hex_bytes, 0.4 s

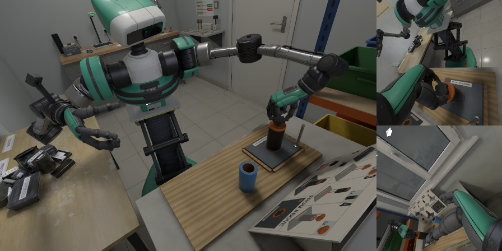R -226 248 383, 97 12 20, 17 24 -96, 96, tips 15 -12 123, 21 106 124, 4 106 125, -13 107 122, -28 104 102. L 280 413 542, 0 100 0, 95 0 -31, 23, tips 18 -20 124, 15 -71 125, 7 -45 63, -10 -43 56, -22 -42 51. Camera 591, -8 60 80, 99 13 0

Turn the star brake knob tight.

8008007FF8008008000008008008008008008008008008008008008008008008007FF800800800800800B7F83389C81C7F5769819800800800800800800800800800
